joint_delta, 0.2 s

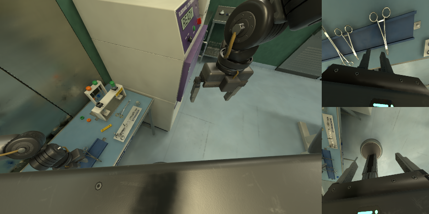R joints 128 32 -89 141 -76 36 -156, 342 -185 1336, 0 0 -100, 0 -100 0, 110. L joints 72 78 -125 135 -50 -37 169, 214 420 969, 0 0 -100, 57 -82 0, 28. Torso joints 940. Camera 122 -5 1623, 55 -3 -83, -6 -100 0

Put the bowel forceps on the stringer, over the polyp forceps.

R498504497497497498490500 L440615489484607504436500
